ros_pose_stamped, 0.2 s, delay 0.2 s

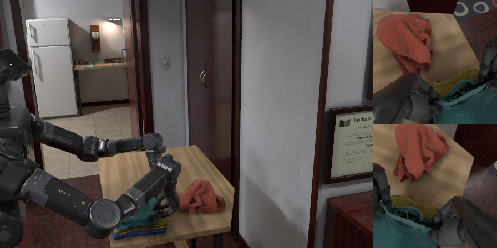R 503 -69 87, -57 40 -72, 78 -3 -63, 2, tips 14 34 126, 22 51 126, 1 51 125, -13 47 122, -27 49 109. L 507 57 86, -60 -35 -72, -78 4 63, 0, tips 15 -36 126, 23 -50 126, 4 -52 127, -13 -47 122, -28 -49 109. Base. Camera 227 -1369 834, 28 91 -30, 95 -30 -3
right_pose: {position: {x: 0.5025, y: -0.0690, z: 0.0869}, orientation: {x: -0.712, y: -0.595, z: 0.097, w: 0.360}}
right_gripper: {position: 0.0019}
right_thumb: {thumb_x: 0.0142, thumb_y: 0.0343, thumb_z: 0.1258}
right_index: {index_x: 0.0217, index_y: 0.0514, index_z: 0.1260}
right_middle: {middle_x: 0.0013, middle_y: 0.0511, middle_z: 0.1254}
right_ring: {ring_x: -0.0127, ring_y: 0.0471, ring_z: 0.1217}
right_little: {little_x: -0.0272, little_y: 0.0491, little_z: 0.1091}
left_pose: {position: {x: 0.5071, y: 0.0574, z: 0.0856}, orientation: {x: 0.686, y: -0.625, z: -0.111, w: 0.357}}
left_gripper: {position: 0.0000}
left_thumb: {thumb_x: 0.0147, thumb_y: -0.0362, thumb_z: 0.1262}
left_index: {index_x: 0.0231, index_y: -0.0497, index_z: 0.1255}
left_middle: {middle_x: 0.0045, middle_y: -0.0519, middle_z: 0.1267}
left_ring: {ring_x: -0.0127, ring_y: -0.0470, ring_z: 0.1220}
left_little: {little_x: -0.0278, little_y: -0.0488, little_z: 0.1091}
base: {forward: 0.0000, left: 0.0000, turn_left: 0.000}

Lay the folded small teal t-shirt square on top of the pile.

right_pose: {position: {x: 0.5084, y: -0.0692, z: 0.0553}, orientation: {x: -0.705, y: -0.577, z: 0.132, w: 0.391}}
right_gripper: {position: 0.0000}
right_thumb: {thumb_x: 0.0205, thumb_y: 0.0807, thumb_z: 0.1015}
right_index: {index_x: 0.0179, index_y: 0.0257, index_z: 0.1127}
right_middle: {middle_x: 0.0049, middle_y: 0.0390, middle_z: 0.1190}
right_ring: {ring_x: -0.0126, ring_y: 0.0467, ring_z: 0.1216}
right_little: {little_x: -0.0271, little_y: 0.0499, little_z: 0.1091}
left_pose: {position: {x: 0.5136, y: 0.0565, z: 0.0542}, orientation: {x: 0.681, y: -0.605, z: -0.147, w: 0.384}}
left_gripper: {position: 0.0002}
left_thumb: {thumb_x: 0.0167, thumb_y: -0.0632, thumb_z: 0.1161}
left_index: {index_x: 0.0197, index_y: -0.0375, index_z: 0.1204}
left_middle: {middle_x: 0.0041, middle_y: -0.0431, middle_z: 0.1221}
left_ring: {ring_x: -0.0127, ring_y: -0.0474, ring_z: 0.1220}
left_little: {little_x: -0.0277, little_y: -0.0496, little_z: 0.1091}
